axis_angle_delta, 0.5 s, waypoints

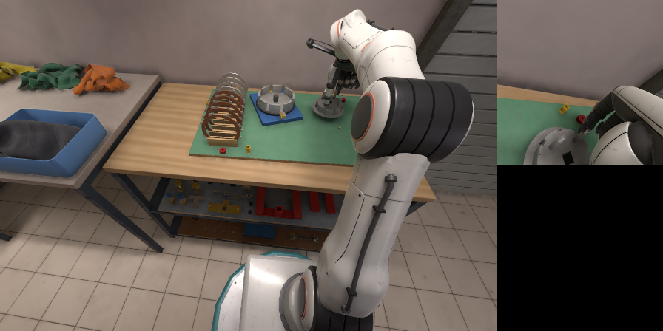R 767 -111 859, 0 0 -100, 81 -59 0, 48, tips 22 19 177, 22 114 178, 9 63 90, -14 59 81, -31 59 73. Base. Head 5 52. Camera 17 163 1313, 62 6 -78, 9 -100 0

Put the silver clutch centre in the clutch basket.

position: 0.3 5.5 7.2; rotation: 0.19 0.02 0.98 2.5; gripper: 3.4; thumb: 0.3 3.8 -0.8; index: 0.4 -3.9 -0.9; middle: 0.0 0.1 -0.1; ring: 0.0 0.3 -0.1; little: 0.0 0.0 -0.1
base: 0.0 0.0 0.0
